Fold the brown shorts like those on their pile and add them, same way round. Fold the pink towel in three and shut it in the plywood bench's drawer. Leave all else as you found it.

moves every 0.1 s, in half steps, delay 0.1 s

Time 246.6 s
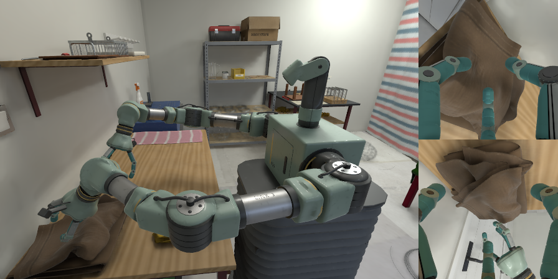C523 R408601420472587459573491432124t500430647i561535647m439535647e485565479 L395613365436577505424436507054t500535647i530482647m470482647e494572327

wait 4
L505498498
hold
hold
hold
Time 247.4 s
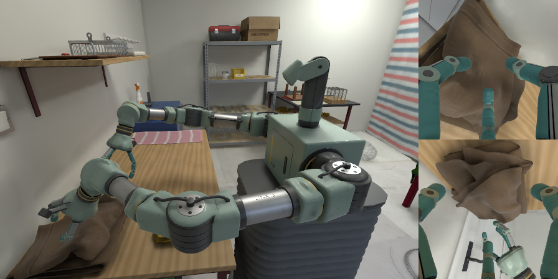C523 R408601420472587459573491432124t500430647i561535647m439535647e485565479 L395613365436577505424436507055t500535647i531482647m469482647e494573327

hold
L504502500
L504506500501500498500
L504510500
L504512500
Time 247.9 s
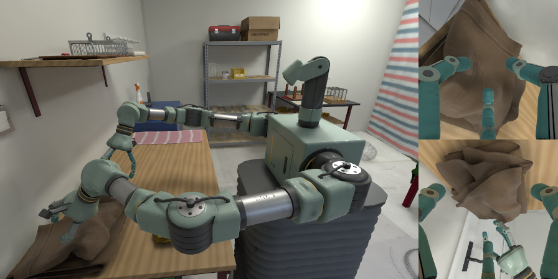C523 R408601420472587459573491432124t500430647i561535647m439535647e485565479 L395615365436577505423436507055t500535647i531482647m469482647e494573327

L504512500
L504512500
L505512498499500497500
L507512499
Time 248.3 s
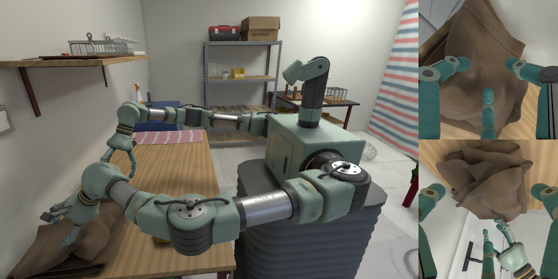C523 R408601420472587459573491432124t500430647i561535647m439535647e485565479 L395617365437577505423437507055t500535647i531482647m469482647e494574327

L507512499
L507512499
L507512499
L507512499501500498500
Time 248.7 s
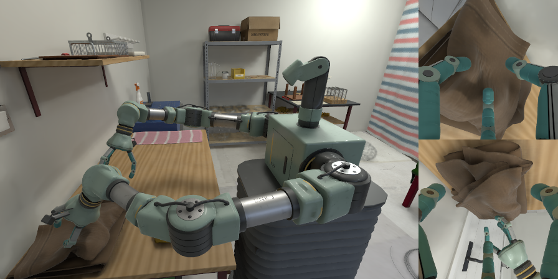C523 R408601420472587459573491432124t500430647i561535647m439535647e485565479 L396619365438578505422437507055t500535647i531482647m469482647e494575327

L507512499
L507510499499498497500
L509510500
L509510500499500497500
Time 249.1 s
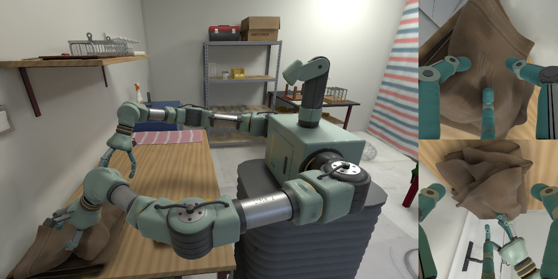C523 R408601420472587459573491432124t500430647i561535647m439535647e485565479 L397621365439579505421438507055t500535647i531482647m469482647e494576327

L509510500
L510510498500500496500
L510510498
L512510499
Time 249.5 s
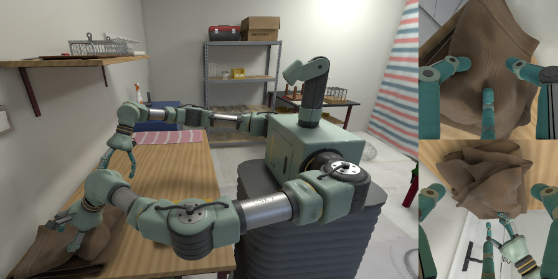C523 R408601420472587459573491432124t500430647i561535647m439535647e485565479 L398624365440580505420440507055t500535647i531482647m469482647e494577327

L513510500499500497500
L514510498
L514510498500500496500
L514510498
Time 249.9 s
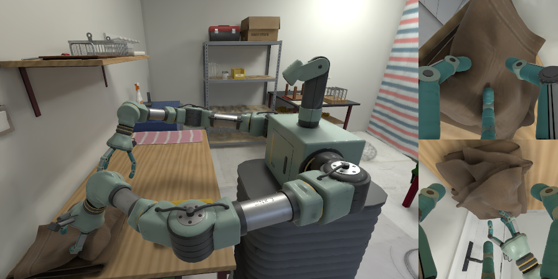C523 R408601420472587459573491432124t500430647i561535647m439535647e485565479 L399626365441581504420441507055t500535647i531482647m469483647e495578326

L514510498
L514510498499500497500
L514508498499500497500
L516508499500500496500m500498500
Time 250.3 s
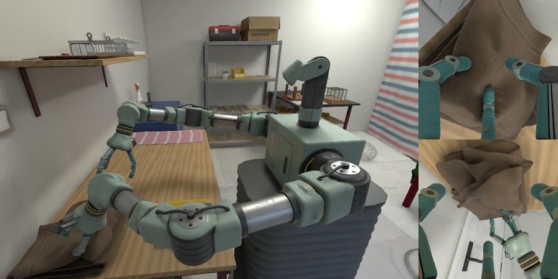C523 R408601420472587459573491432124t500430647i561535647m439535647e485565479 L401627365442582504419442507054t500535647i531483647m469484647e495579325

L516508499
L516506499500500496500m500497500
L517506498
L517504498499500497500m500496500
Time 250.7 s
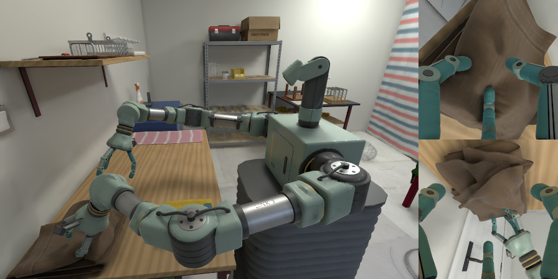C523 R408601420472587459573491432124t500430647i561535647m439535647e485565479 L403629365444583505417444507054t500535647i531483647m469485646e495579324

L517504498499500497500i500498500
L517504498500500496500m500495500
L516504499500500496500m500494500
L518504500500500496500i500497500
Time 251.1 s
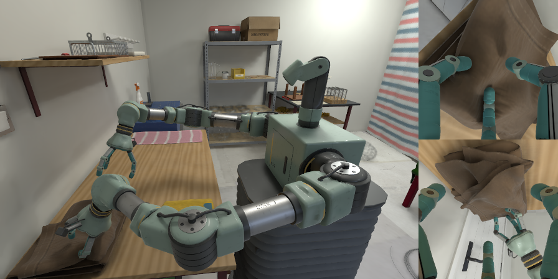C523 R408601420472587459573491432124t500430647i561535647m439535647e485565479 L405629365446584504417445507054t500535647i531483647m470484646e496579323

L518504500m499494501
L519504499498500495500m499494501
L519504499i500497500
L521502499m499494501
